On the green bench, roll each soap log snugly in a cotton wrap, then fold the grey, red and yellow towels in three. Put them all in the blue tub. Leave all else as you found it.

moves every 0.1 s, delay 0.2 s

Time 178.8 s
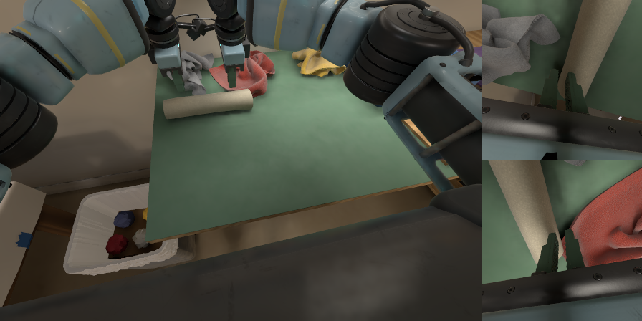C558 R493583368497599512480487597017e553533311 L457577360497599512520512403018e427534285 E488558

R498494494504500501500 L486487478498500500500
R496496492505501501510 L484489474498500499505
R494497490506500501500 L483492473498500499500
R493498488506500501509 L481494472498500500505e466499485
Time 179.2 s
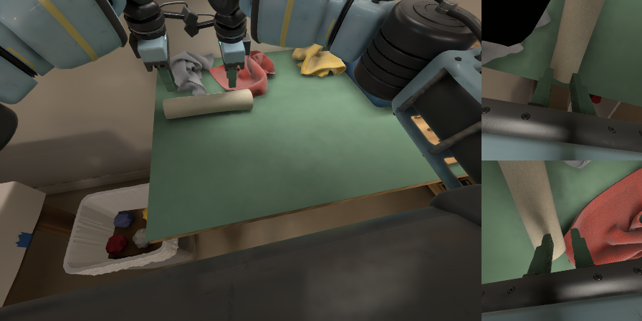C558 R492581365496598518480482596037e557532312 L452572351498599510520510403031e415533281 E488558

R491498486505500501500 L482494472498500500500e468498484
R491499486505500501510 L483494472498500499504
R490499487505500501500 L483495471498499499500
R489498488506500501510 L484494470
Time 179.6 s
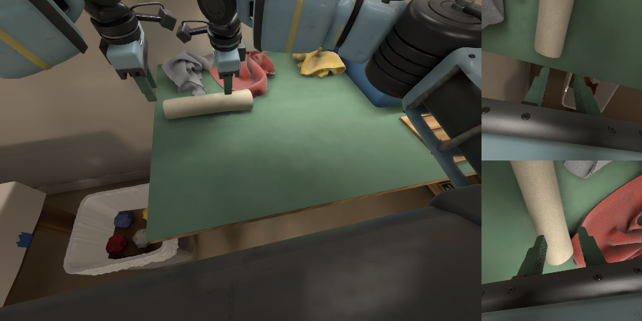C558 R488580360494596526480473594056e561531312 L444569339498600508520508402040e400533275 E488558

R488499489506500501500 L484495470498498500500e474496481
R488500492505500501504 L485494470497497500500e476488480
R487501495505500501500 L486494470498496499500e478490481
R487504497506501501500e493499500 L487495469498496499500e478497479
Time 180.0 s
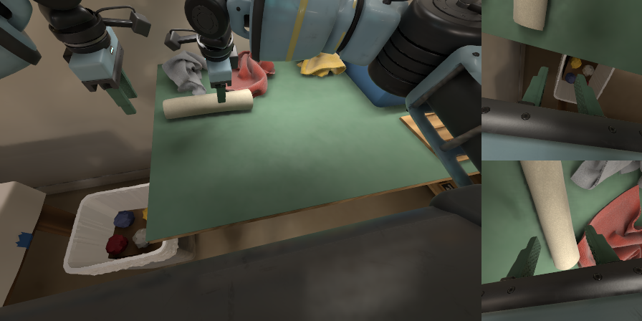C558 R483580355493594534480465592070e561531312 L437567326498600506524506403040e389532267 E488558

R488509499505501501500 L486496469497496499500e480501481
R489510501504501501500 L487494469498496500500e482500481
R492515502504501501500 L488496469498496500500e482498479
R495515502504501501500 L489496470498497499500
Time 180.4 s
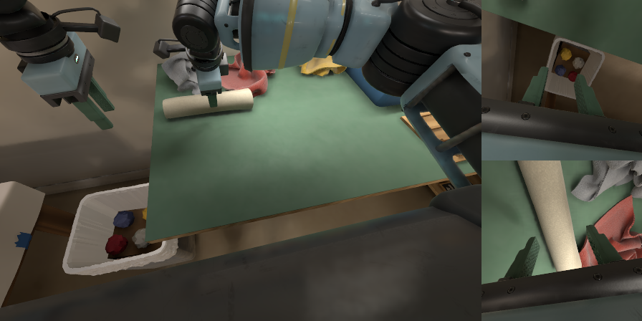C558 R478582354492591541482458589070e557531312 L432564312499600504530504405040e380530257 E488558

R498516503 L489497472498497499500e484495479
R499514505 L490498474498497500500e486492479
R499511506 L492498477499497500500e489492481
R498508506 L494498480499498500500e491497485
